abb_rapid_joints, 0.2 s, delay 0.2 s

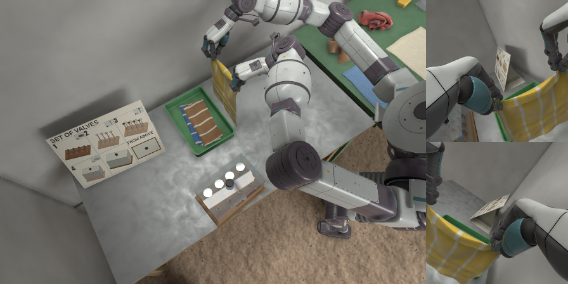R joints 131 50 -72 77 108 -63 -23, 901 -259 321, 17 21 -96, 63 73 27, 0, tips 20 47 154, 30 59 154, 6 61 154. L joints 155 8 -99 97 67 -104 122, 765 -135 322, 35 4 -94, -75 -59 -30, 0, tips 20 -47 154, 28 -65 156, 5 -61 154. Torso joints 290. Base. Camera 611 542 1268, 17 -39 -91, -96 -27 -6
T_ROB_R: MoveAbsJ [130.6,50.3,-71.6,77.2,108.3,-63.4,-23.1], vmax, fine, tool0;
T_ROB_R: g_MoveTo 0.0;
T_ROB_R: Set_thumb [20.0,47.4,153.9];
T_ROB_R: Set_index [30.1,58.9,153.7];
T_ROB_R: Set_middle [6.3,60.6,153.9];
T_ROB_L: MoveAbsJ [155.0,7.8,-98.6,96.5,66.8,-104.3,121.6], vmax, fine, tool0;
T_ROB_L: g_MoveTo 0.0;
T_ROB_L: Set_thumb [19.8,-47.0,154.4];
T_ROB_L: Set_index [27.9,-65.2,155.5];
T_ROB_L: Set_middle [4.9,-61.4,153.5];
Set_torso [290.2];
Set_base [0.0,0.0,0.0];

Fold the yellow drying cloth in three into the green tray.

T_ROB_R: g_MoveTo 0.2;
T_ROB_R: Set_thumb [25.2,79.9,140.3];
T_ROB_R: Set_index [28.7,40.7,145.5];
T_ROB_R: Set_middle [6.7,53.0,149.9];
T_ROB_L: g_MoveTo 0.3;
T_ROB_L: Set_thumb [25.0,-82.3,139.7];
T_ROB_L: Set_index [28.8,-41.0,145.3];
T_ROB_L: Set_middle [6.3,-53.3,149.1];
Set_base [-0.1,0.1,0.0];
